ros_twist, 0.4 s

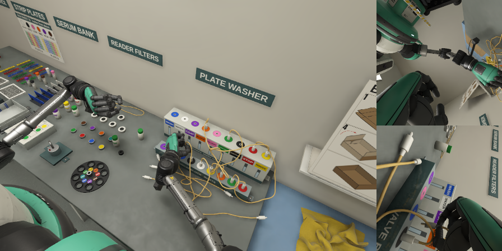R 572 -61 98, 85 -36 -38, 40 92 2, 0, tips 17 37 106, 19 52 108, 7 46 62, -10 43 55, -22 42 51. L 463 148 278, 54 -84 10, 84 54 0, 6, tips 17 -32 106, 18 -62 108, 6 -44 74, -10 -40 66, -21 -39 59. Base. Camera 77 -306 754, 63 32 -70, 51 -86 7

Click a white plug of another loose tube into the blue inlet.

right_twist: {linear: {x: 0.006, y: 0.027, z: -0.027}, angular: {x: 0.06, y: -0.12, z: -0.02}}
right_gripper: {position: 0.000}
right_thumb: {thumb_x: 0.000, thumb_y: 0.000, thumb_z: 0.000}
right_index: {index_x: 0.000, index_y: 0.000, index_z: 0.000}
right_middle: {middle_x: 0.000, middle_y: 0.000, middle_z: 0.000}
right_ring: {ring_x: 0.000, ring_y: 0.000, ring_z: 0.000}
right_little: {little_x: 0.000, little_y: 0.000, little_z: 0.000}
left_twist: {linear: {x: 0.000, y: 0.000, z: 0.000}, angular: {x: 0.00, y: 0.00, z: 0.00}}
left_gripper: {position: 0.006}
left_thumb: {thumb_x: 0.000, thumb_y: 0.000, thumb_z: 0.000}
left_index: {index_x: 0.000, index_y: 0.000, index_z: 0.000}
left_middle: {middle_x: 0.000, middle_y: 0.000, middle_z: 0.000}
left_ring: {ring_x: 0.000, ring_y: 0.000, ring_z: 0.000}
left_little: {little_x: 0.000, little_y: 0.000, little_z: 0.000}
cmd_vel: {linear: {x: 0.000, y: 0.000}, angular: {z: 0.000}}
